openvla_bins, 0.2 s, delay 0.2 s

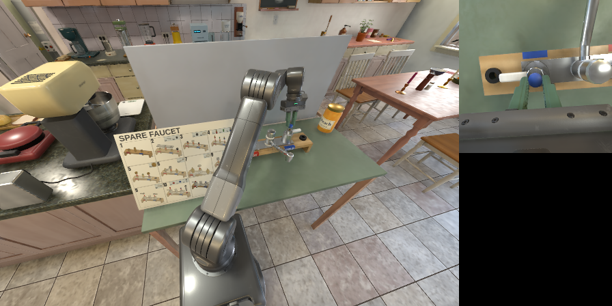R 322 -155 807, 7 88 47, -97 17 -16, 21. Base. Head -14 46. Camera 662, 0 -70 -72

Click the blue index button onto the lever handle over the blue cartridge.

128 129 130 128 128 128 0 128 128 128 128 128
